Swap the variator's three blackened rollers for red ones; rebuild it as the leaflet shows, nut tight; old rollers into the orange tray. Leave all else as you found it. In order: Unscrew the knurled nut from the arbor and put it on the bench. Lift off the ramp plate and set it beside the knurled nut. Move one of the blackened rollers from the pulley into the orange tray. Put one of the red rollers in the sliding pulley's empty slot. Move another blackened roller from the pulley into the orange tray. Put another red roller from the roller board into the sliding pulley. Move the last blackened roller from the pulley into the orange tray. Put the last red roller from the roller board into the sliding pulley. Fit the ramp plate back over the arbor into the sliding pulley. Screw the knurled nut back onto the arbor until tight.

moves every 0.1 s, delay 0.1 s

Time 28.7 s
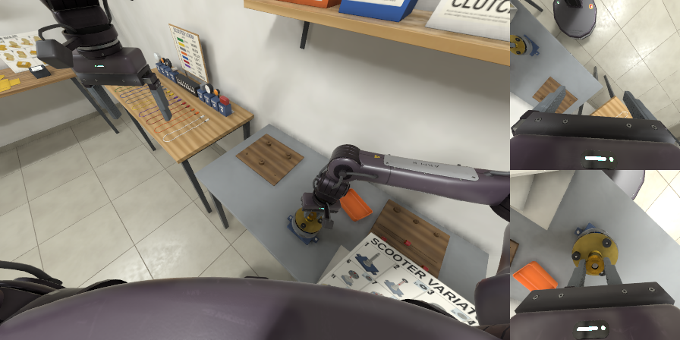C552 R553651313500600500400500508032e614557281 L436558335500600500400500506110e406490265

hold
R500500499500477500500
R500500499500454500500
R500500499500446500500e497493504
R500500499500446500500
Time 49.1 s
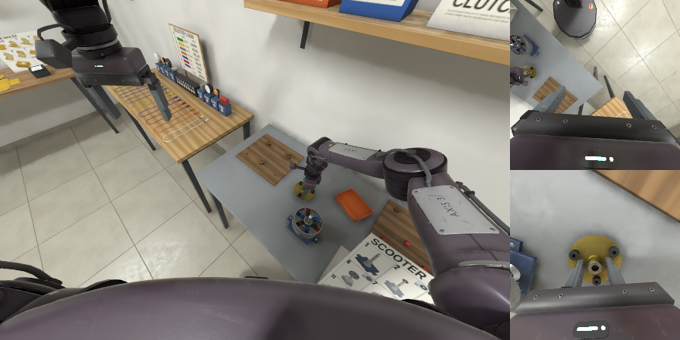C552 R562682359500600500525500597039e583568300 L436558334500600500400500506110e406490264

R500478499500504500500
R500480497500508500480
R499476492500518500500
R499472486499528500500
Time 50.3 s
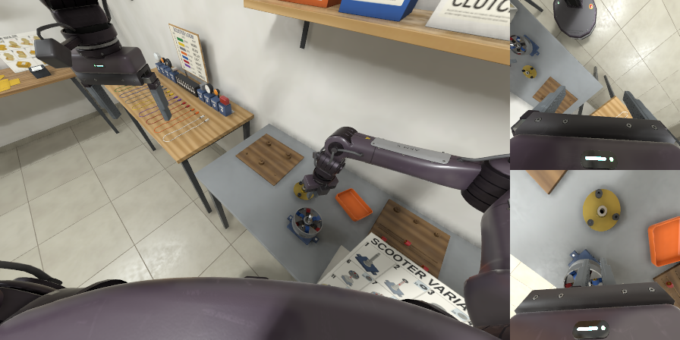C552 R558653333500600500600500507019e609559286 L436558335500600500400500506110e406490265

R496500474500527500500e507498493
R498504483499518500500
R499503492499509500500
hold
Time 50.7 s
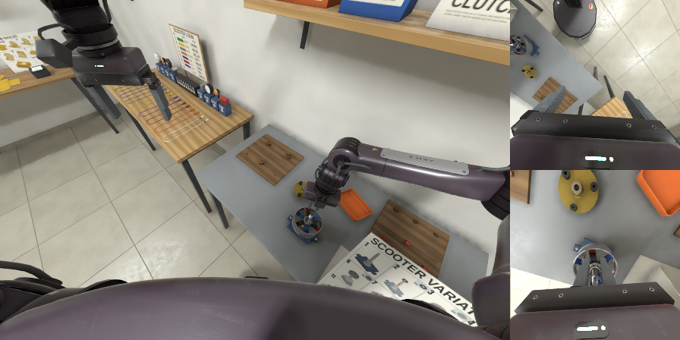C552 R557652322500600500594500465019e613558282 L436558335500600500400500506110e406490265

hold
hold
R499508499
R499516499
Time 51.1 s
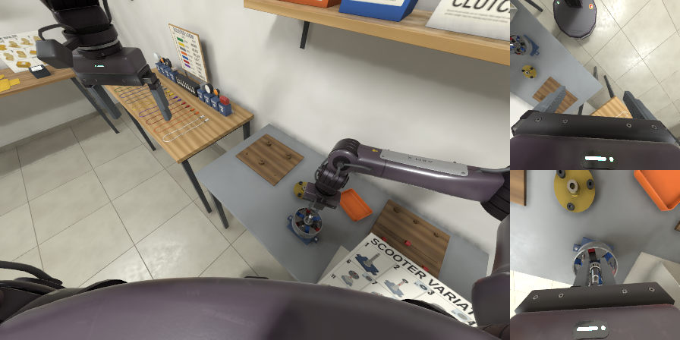C552 R557653321500600500593500463019e613559281 L436558335500600500400500506110e406490264

R499515499
R499511500
R499508500
R499507499
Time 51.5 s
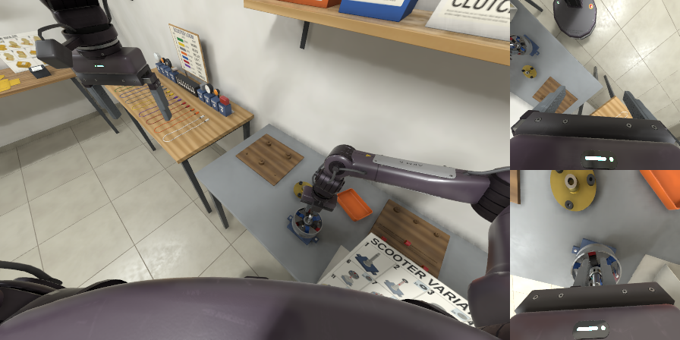C552 R556659321500600499593500463019e612561283 L436558335500600500400500506110e406490265

R498506499
R498505499
R498505500
R499504500501499501500
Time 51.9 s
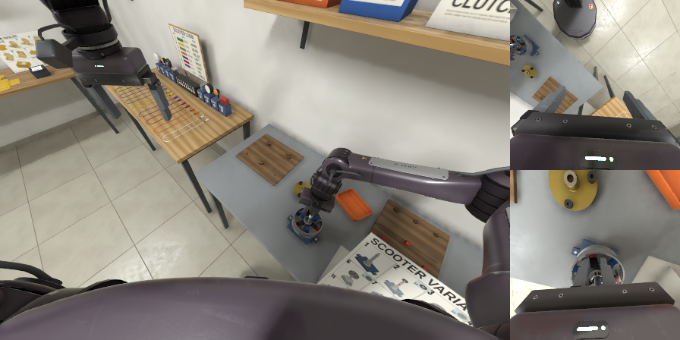C552 R555662321500600499593500463019e611563283 L436558335500600500400500506110e406490265

R499502499501496501500
R500500498500493500500
R500500498500492500500
R500500499500494500500
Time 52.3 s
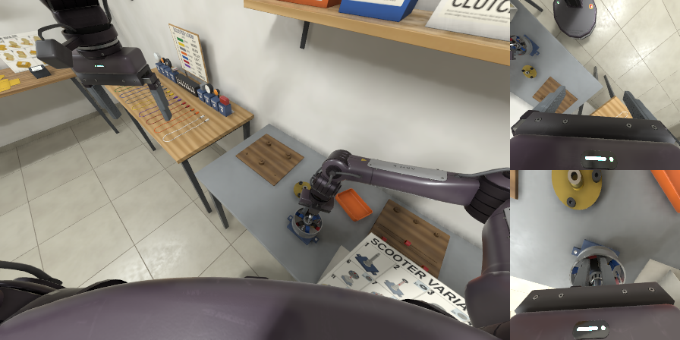C552 R555663322499600500595500469019e611563283 L436558335500600500400500506110e406490265

R500499499500497500500
hold
hold
R500500499500500499492
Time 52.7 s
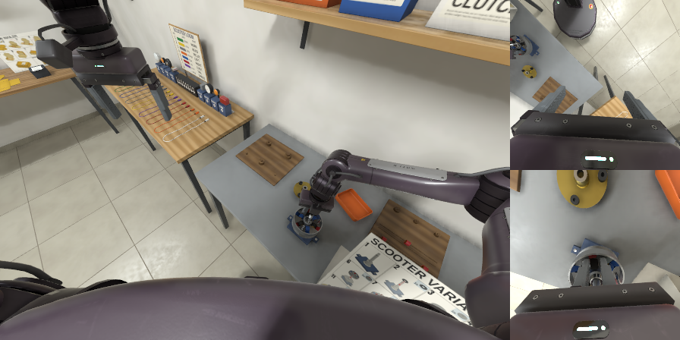C552 R555663322499600500597501474019e611563283 L436558335500600500400500506110e406490265

hold
R500500499500500500500
hold
hold
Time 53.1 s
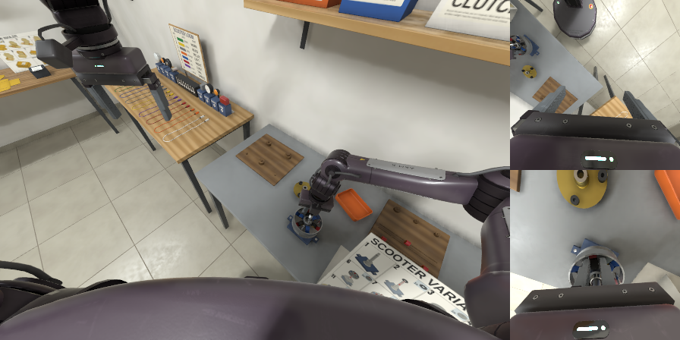C552 R555663322500600500597500474014e610563284 L436558335500600500400500506110e406490265

R501500499
R501500499500500500496
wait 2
R501493499
R501486499
R501481499
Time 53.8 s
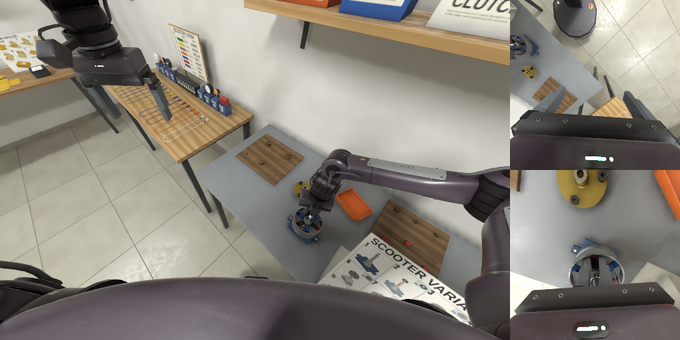C552 R555662322500600500597500474014e611563283 L436558335500600500400500506110e406490265

R501479498
R502477498
R504477500
R514482505500502500500
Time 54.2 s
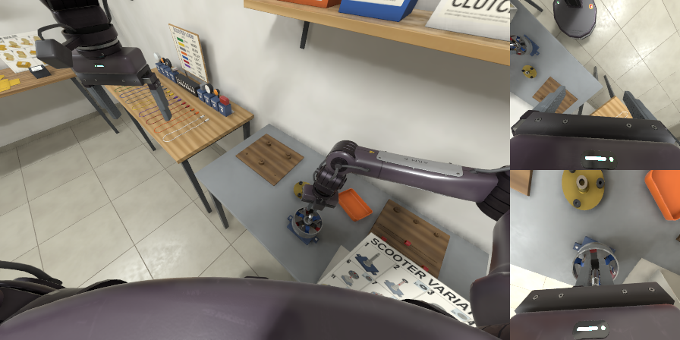C552 R556653321500600500597500474014e613559282 L436558335500600500400500506110e406490265

R525489509500503500500e508490492
R536498515500504500500
R544506518500505500500
R547512519500505500500
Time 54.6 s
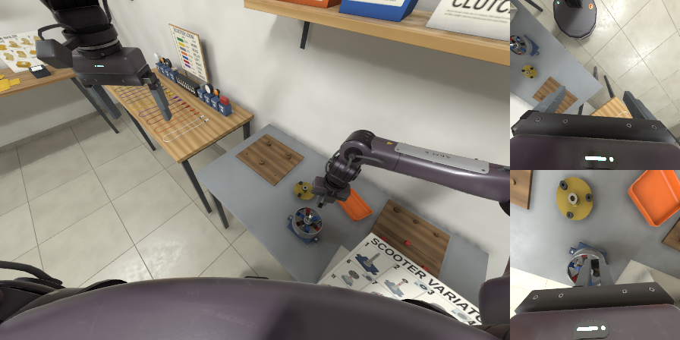C552 R569649327500600500595500469014e618555277 L436558335500600500400500506110e406490265

R546515520501505500500
R545517519501506500500
R544518519500506500500
R544520519500505499500
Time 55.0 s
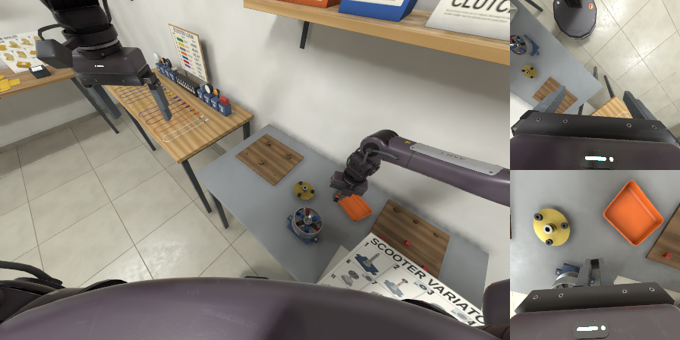C552 R587655335499600500593501462014e618557275 L436558335500600500400500506110e406490265

R543522518501505499500
R540524517501505499500
R535524515501504500500
R524521510501503500500
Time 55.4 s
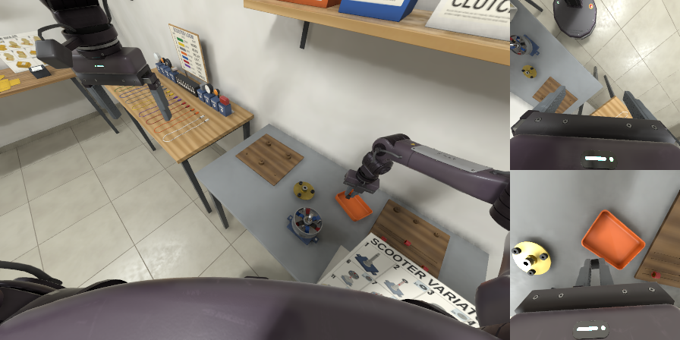C552 R606666344500600500589500455014e615561278 L436558335500600500400500506110e406490264

R513516505500503499500
R504508502
R500501499
R499499498
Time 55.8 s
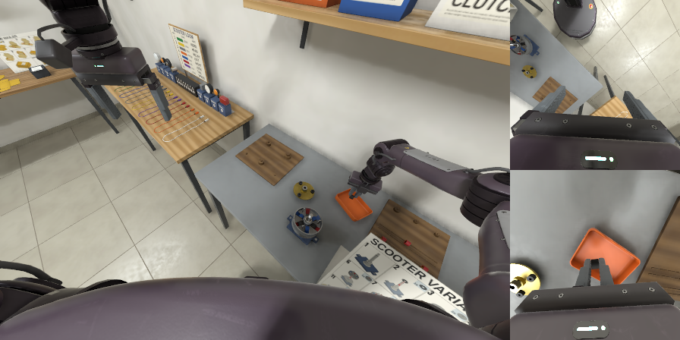C552 R614673347500600500587500451014e610566282 L436558334500600500400500506110e406490264

hold
R499500499
R499505499
R498511500
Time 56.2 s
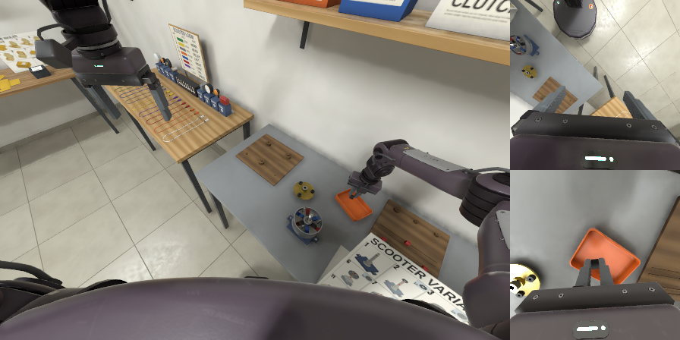C552 R614673347500600500587500451014e610566283 L436558335500600500400500506110e406490264

R498513500
R499513499501500500500
R499512498
R499509499500500500512
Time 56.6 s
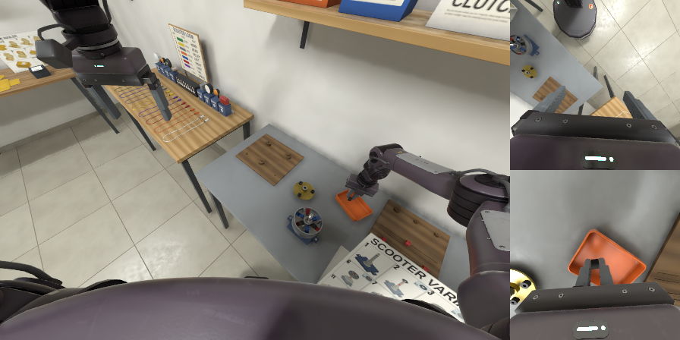C552 R614680347500600500587500451014e607570284 L436558335500600500400500506110e406490264

R499505498
hold
hold
R500498499
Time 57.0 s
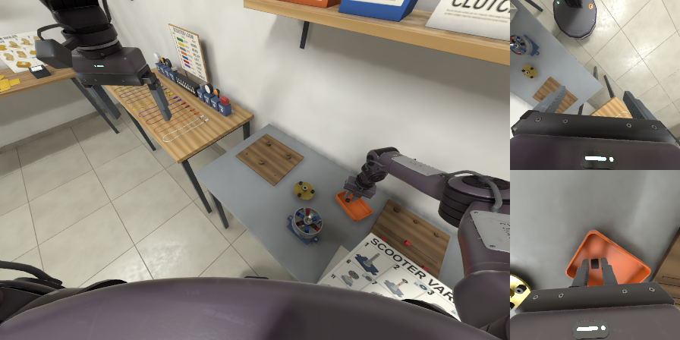C552 R613682347500600500587500451026e605571285 L436558334500600500400500506110e406490264

hold
hold
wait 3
R498498499
hold
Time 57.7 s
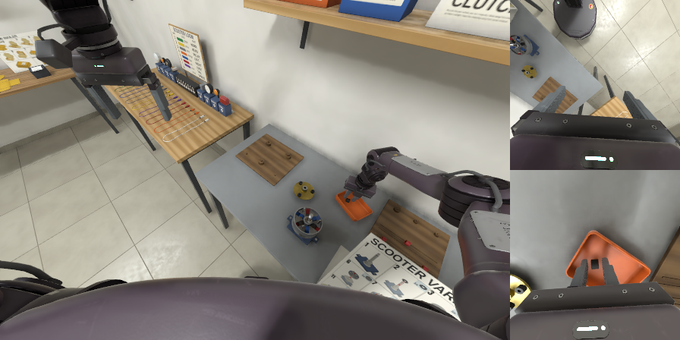C552 R613682348500600500587500451026e605571285 L436558335500600500400500506110e406490264

hold
R499499498
hold
R499498498
R499489498
R500481497
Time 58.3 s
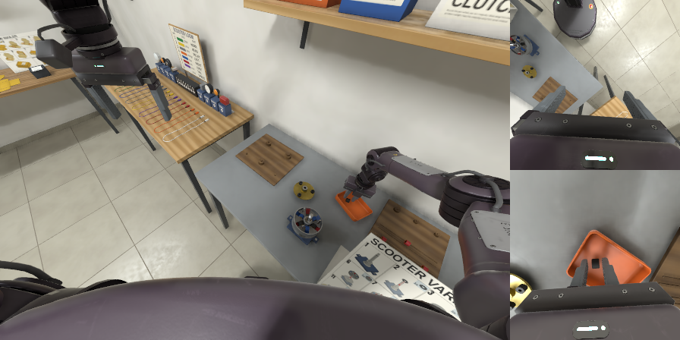C552 R613681348500600500587500451026e605571285 L436558334500600500400500506110e406490264

R503481491501501500500e513486494
R506485484500503500500
R511488471500505500500
R516490460500506500500
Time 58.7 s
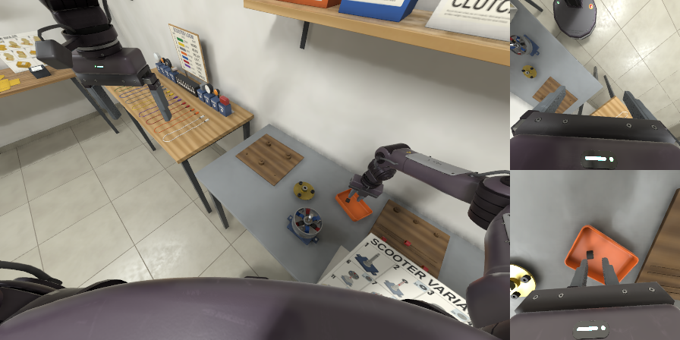C552 R615674343500600500586500449026e612565281 L436558334500600500400500506110e406490264

R519493454500507500500
R519495452500508501500
R519497452500508501500
R519498452500508500500
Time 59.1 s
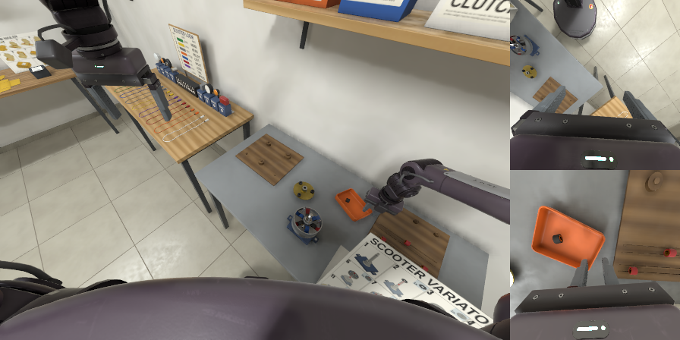C552 R624672323500600500579501439026e624561263 L436558335500600500400500506110e406490265

R518500455500508500500
R517502458499507500500
R513505468500505500500
R508506479500503500500
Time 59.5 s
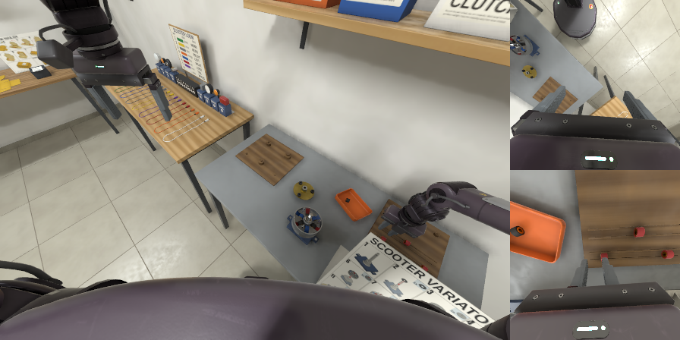C552 R632672304500600500572500431026e630557247 L436558335500600500400500506110e406490265

R503504490500502500500
hold
hold
hold
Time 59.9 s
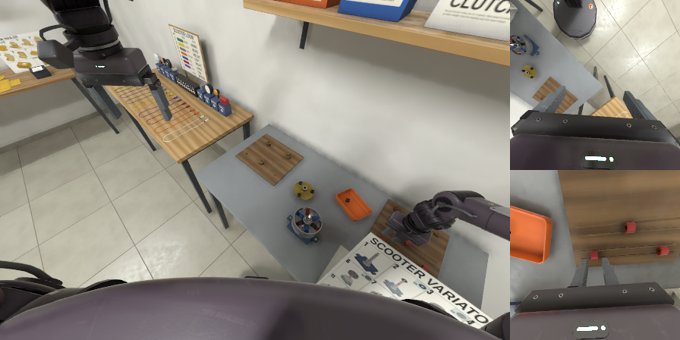C552 R633674301500600500570500429026e630557243 L436558335500600500400500506110e406490265

hold
hold
R500507500
R501515502
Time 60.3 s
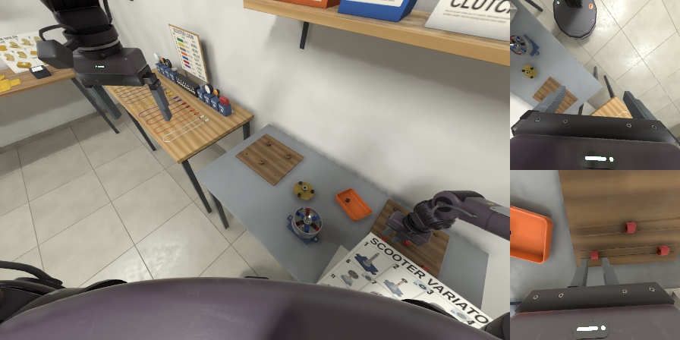C552 R633675301500600501570501429026e630557243 L436558335500600500400500506110e406490265

R501515501
R500511500
R499506499
hold
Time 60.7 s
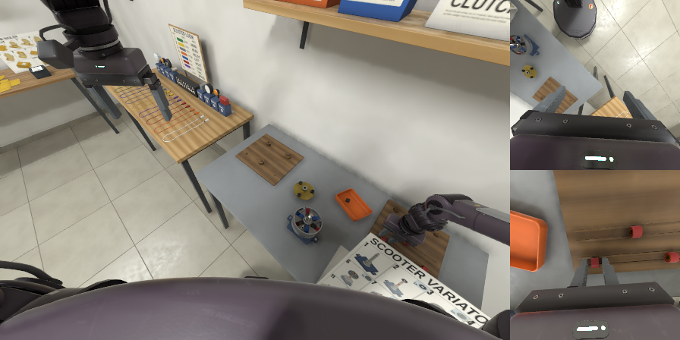C552 R634681301500600500570500429026e629560247 L436558335500600500400500506110e406490265

hold
R499498499500500500485
hold
hold
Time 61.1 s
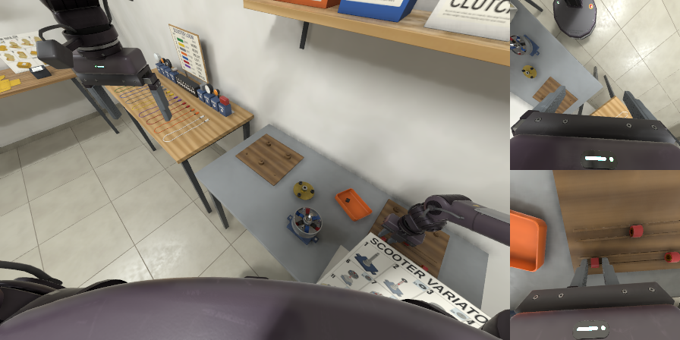C552 R634681302500600500570500429026e629560247 L436558335500600500400500506110e406490265

hold
hold
hold
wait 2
R500492501
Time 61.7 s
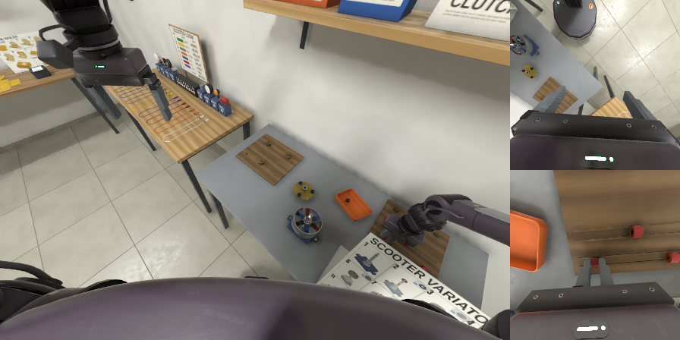C552 R634681302499600500570501429014e629560247 L436558335500600500400500506110e406490265

R500484504500499500500
R492480511500496500500
R482478518500494500500
R468476521500492500500
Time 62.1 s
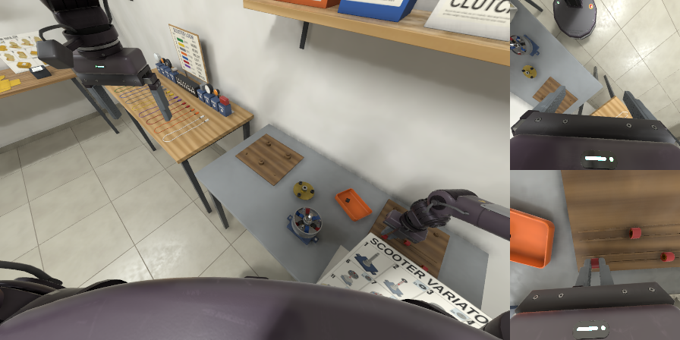C552 R632675306499600500573501432014e629558247 L436558335500600500400500506110e406490265

R456474521500490499500
R450474519499489499500e496497518
R448475517499490500500e495495521
R446477515500490501500
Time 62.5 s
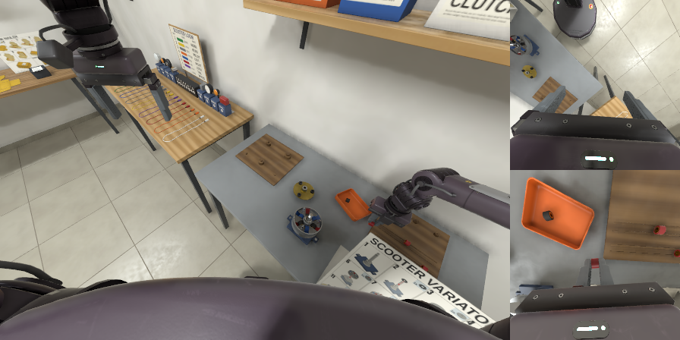C552 R616665314500600500582500442014e629557251 L436558335500600500400500506110e406490265

R445479512500489500500
R445480511500489500500
R444480510500489500500
R443483508500489500500
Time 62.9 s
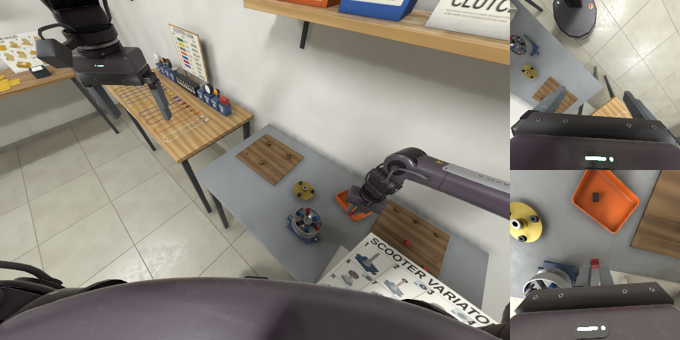C552 R592655320500600500590500456014e626556261 L436558335500600500400500506110e406490265

R442485506500490500500
R445489502500490500500e478498535
R450493498500491500500e477493533
R463499495500493501500e482493524
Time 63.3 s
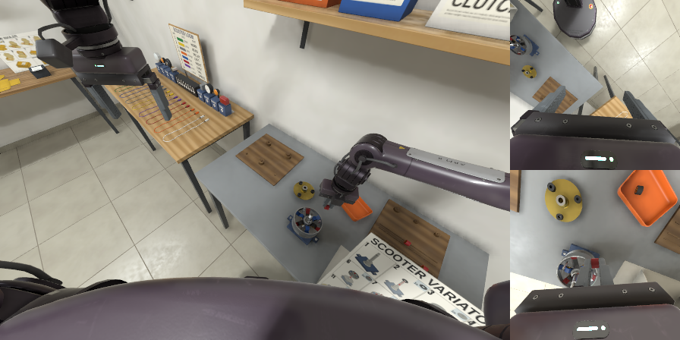C552 R567649323500600500596500471014e618556275 L436558335500600500400500506110e406490265

R477503492500495501500e488499514
R489503494e493503507
Re497501503
hold
